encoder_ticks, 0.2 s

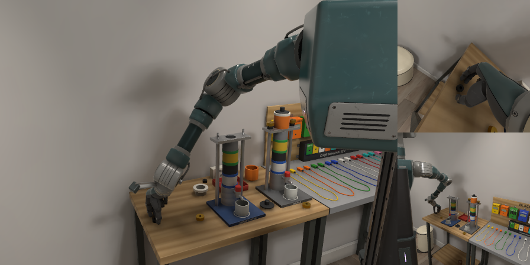R joints 67 38 -124 80 -148 60 -48, 529 -275 19, 0 0 -100, 65 -76 0, 37, tips 15 20 125, 24 73 126, 6 72 125, -10 41 66, -21 39 59. Torso joints 857. Base. Camera 169 578 595, 22 -93 -29, -97 -23 -1
2813,2481,642,2958,365,2728,1505,37,15,20,125,24,73,126,6,72,125,-10,41,66,-21,39,59,857,0,0,2048

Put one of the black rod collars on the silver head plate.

2807,2476,642,2947,363,2723,1506,33,15,22,125,24,70,126,6,69,125,-10,41,66,-22,39,58,857,0,0,2048
